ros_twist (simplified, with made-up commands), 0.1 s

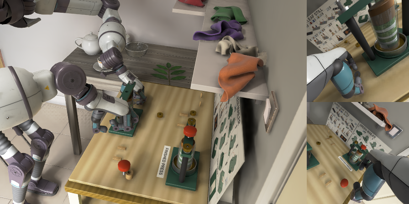R 687 -276 231, 2 1 -100, 93 37 2, 29, tips 24 24 134, 25 92 135, 8 54 93. L 610 181 11, 3 0 -100, -100 6 -3, 14, tips 24 -34 133, 26 -83 135, 9 -54 93. Base. Camera 936 -907 841, -16 80 -58, 97 24 6

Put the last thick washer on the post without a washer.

right_twist: {linear: {x: 0.000, y: 0.000, z: 0.000}, angular: {x: 0.00, y: 0.00, z: 0.00}}
right_gripper: {position: 0.029}
right_thumb: {thumb_x: 0.000, thumb_y: 0.000, thumb_z: 0.000}
right_index: {index_x: 0.000, index_y: 0.000, index_z: 0.000}
right_middle: {middle_x: 0.000, middle_y: 0.000, middle_z: 0.000}
left_twist: {linear: {x: 0.000, y: 0.000, z: 0.000}, angular: {x: 0.00, y: 0.00, z: 0.00}}
left_gripper: {position: 0.010}
left_thumb: {thumb_x: -0.001, thumb_y: -0.039, thumb_z: 0.000}
left_index: {index_x: 0.000, index_y: 0.038, index_z: -0.001}
left_middle: {middle_x: 0.000, middle_y: 0.000, middle_z: 0.000}
cmd_vel: {linear: {x: 0.000, y: 0.000}, angular: {z: 0.00}}
